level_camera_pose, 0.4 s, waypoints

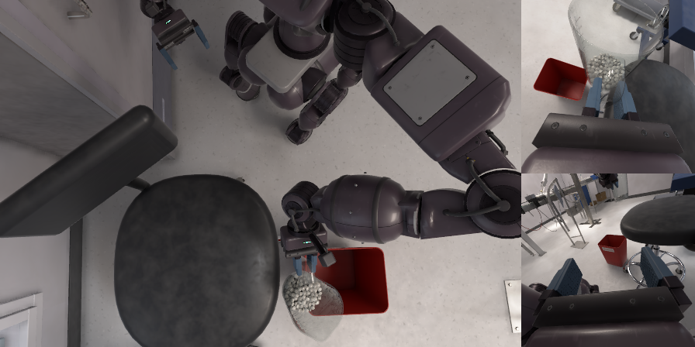R -194 866 460, 55 7 -83, -83 6 -55, 94. L 100 828 -89, 8 57 -81, -98 -11 -17, 22. Camera 1695, 0 99 15, 100 0 0
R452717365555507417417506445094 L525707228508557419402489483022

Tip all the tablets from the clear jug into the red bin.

L533724225510569428411474462000
